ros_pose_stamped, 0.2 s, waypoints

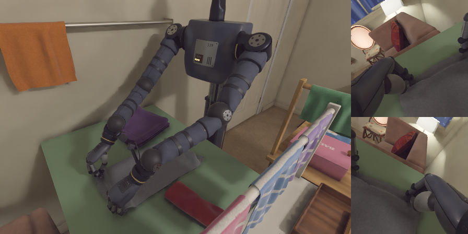R 706 -73 828, 10 20 -97, 99 -15 7, 0, tips 14 56 118, 22 49 124, 3 51 124, -12 54 122, -28 56 110. L 730 84 829, 4 -22 -98, -99 15 -7, 0, tips 14 -51 121, 22 -50 126, 4 -50 124, -12 -53 121, -28 -55 109. Base. Camera 905 490 1441, -65 -55 -53, -66 75 3
right_pose: {position: {x: 0.7055, y: -0.0730, z: 0.8282}, orientation: {x: -0.753, y: -0.649, z: -0.104, w: 0.042}}
right_gripper: {position: 0.0000}
right_thumb: {thumb_x: 0.0138, thumb_y: 0.0564, thumb_z: 0.1181}
right_index: {index_x: 0.0218, index_y: 0.0495, index_z: 0.1242}
right_middle: {middle_x: 0.0033, middle_y: 0.0505, middle_z: 0.1239}
right_ring: {ring_x: -0.0123, ring_y: 0.0539, ring_z: 0.1215}
right_little: {little_x: -0.0277, little_y: 0.0555, little_z: 0.1095}
left_pose: {position: {x: 0.7299, y: 0.0842, z: 0.8286}, orientation: {x: 0.646, y: -0.755, z: 0.094, w: 0.057}}
left_gripper: {position: 0.0000}
left_thumb: {thumb_x: 0.0136, thumb_y: -0.0514, thumb_z: 0.1214}
left_index: {index_x: 0.0218, index_y: -0.0503, index_z: 0.1257}
left_middle: {middle_x: 0.0038, middle_y: -0.0501, middle_z: 0.1239}
left_ring: {ring_x: -0.0124, ring_y: -0.0530, ring_z: 0.1213}
left_little: {little_x: -0.0279, little_y: -0.0551, little_z: 0.1094}
base: {forward: 0.0000, left: 0.0000, turn_left: 0.000}

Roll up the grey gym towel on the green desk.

right_pose: {position: {x: 0.7041, y: -0.0718, z: 0.8340}, orientation: {x: -0.752, y: -0.649, z: -0.108, w: 0.038}}
right_gripper: {position: 0.0153}
right_thumb: {thumb_x: 0.0149, thumb_y: 0.0302, thumb_z: 0.1240}
right_index: {index_x: 0.0216, index_y: 0.0626, index_z: 0.1249}
right_middle: {middle_x: 0.0033, middle_y: 0.0610, middle_z: 0.1254}
right_ring: {ring_x: -0.0123, ring_y: 0.0632, ring_z: 0.1215}
right_little: {little_x: -0.0277, little_y: 0.0653, little_z: 0.1090}
left_pose: {position: {x: 0.7286, y: 0.0840, z: 0.8343}, orientation: {x: 0.645, y: -0.756, z: 0.099, w: 0.052}}
left_gripper: {position: 0.0159}
left_thumb: {thumb_x: 0.0138, thumb_y: -0.0300, thumb_z: 0.1234}
left_index: {index_x: 0.0221, index_y: -0.0646, index_z: 0.1261}
left_middle: {middle_x: 0.0028, middle_y: -0.0636, middle_z: 0.1251}
left_ring: {ring_x: -0.0124, ring_y: -0.0636, ring_z: 0.1214}
left_little: {little_x: -0.0279, little_y: -0.0654, little_z: 0.1093}
base: {forward: -0.0007, left: 0.0000, turn_left: 0.000}
